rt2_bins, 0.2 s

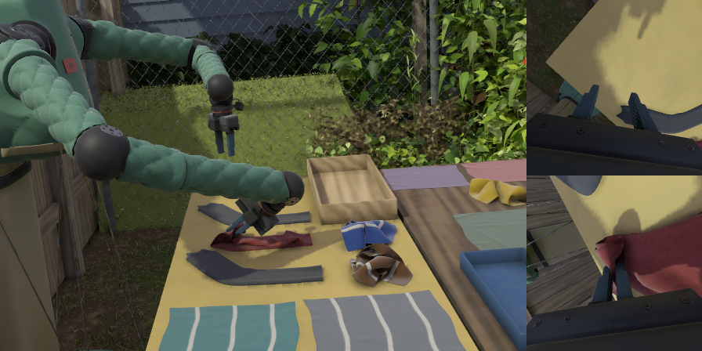R 615 -300 35, -73 30 -61, 57 -23 -79, 8. L 560 169 142, 0 1 -100, 64 -77 -1, 50. Base. Camera 821 -2072 679, -6 96 -27, 100 4 -8

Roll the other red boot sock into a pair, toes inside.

0 128 128 130 128 128 128 253 128 128 128 128 128 128 139 128 128 128
